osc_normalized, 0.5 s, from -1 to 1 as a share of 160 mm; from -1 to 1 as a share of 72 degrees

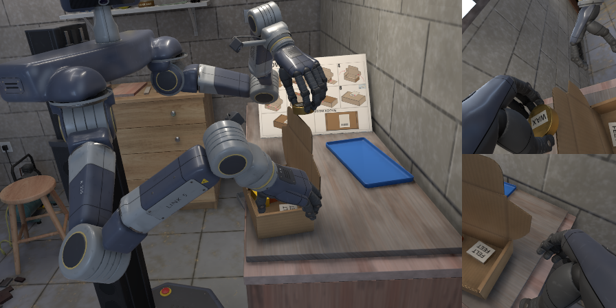R 503 -222 982, -19 39 -90, 91 41 -2, 72, tips 15 4 124, 21 91 125, 4 90 125, -12 91 122, -27 92 108. L 517 -7 1121, 21 -5 -98, -61 78 -17, 44, tips 14 -17 124, 21 -76 126, 4 -77 125, -13 -70 121, -28 -72 110. Base. Camera 616 -858 1390, -29 87 -41, 96 28 -9

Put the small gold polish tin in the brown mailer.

[-0.001, -0.002, 0.000, 0.000, 0.000, 0.000, -0.51, 0.000, 0.000, 0.000, 0.000, 0.000, 0.000, 0.000, 0.000, 0.000, 0.000, 0.000, 0.000, 0.000, 0.000, 0.000, -0.391, -0.340, -0.395, -0.012, -0.005, -0.046, 0.38, 0.000, 0.000, 0.000, 0.000, 0.000, 0.000, 0.000, 0.000, 0.000, 0.000, 0.000, 0.000, 0.000, 0.000, 0.000, 0.000, 0.000, 0.000]
